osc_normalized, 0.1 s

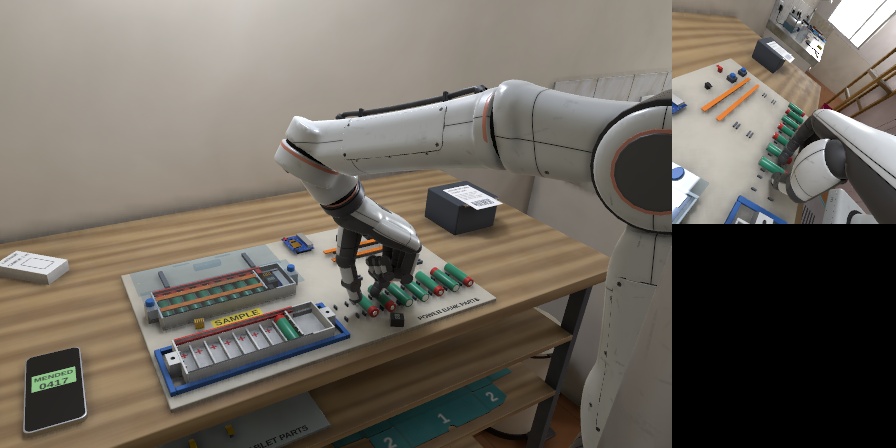R 491 135 867, -1 5 -100, 27 -96 -6, 6, tips 21 47 176, 22 87 178, 9 62 106, -14 57 94, -30 55 84. Base. Camera -213 385 1360, 86 -23 -45, -24 -97 4

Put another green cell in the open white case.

[0.002, 0.000, -0.040, 0.000, 0.000, 0.000, 0.91, 0.000, 0.000, 0.000, 0.000, 0.000, 0.000, 0.000, 0.000, 0.000, 0.000, 0.000, 0.000, 0.000, 0.000, 0.000, 0.000, 0.000, 0.000]
